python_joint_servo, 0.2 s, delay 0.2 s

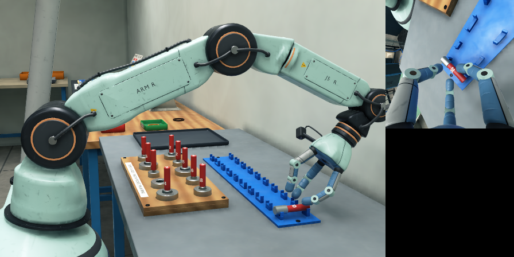R joints 6 50 57 -4 105 -6, 463 -71 46, -67 -1 -75, 75 0 -67, 31, tips 0 -24 147, 20 11 147, -20 12 146. Torso joints 243. Base. Camera -10 -887 380, 27 94 -20, 96 -27 0
arm.servo_j([0.106, 0.870, 1.003, -0.067, 1.832, -0.106])
arm.gripper.move(0.031)
arm.move_thumb(0.000, -0.024, 0.147)
arm.move_index(0.020, 0.011, 0.147)
arm.move_middle(-0.020, 0.012, 0.146)
torso.move(0.243)
base.move(0.000, 0.000, 0.000)

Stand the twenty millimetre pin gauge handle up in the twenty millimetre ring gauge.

arm.servo_j([0.106, 0.872, 1.006, -0.069, 1.827, -0.107])
arm.gripper.move(0.030)
arm.move_thumb(0.000, -0.023, 0.146)
arm.move_index(0.019, 0.010, 0.146)
arm.move_middle(-0.019, 0.011, 0.146)
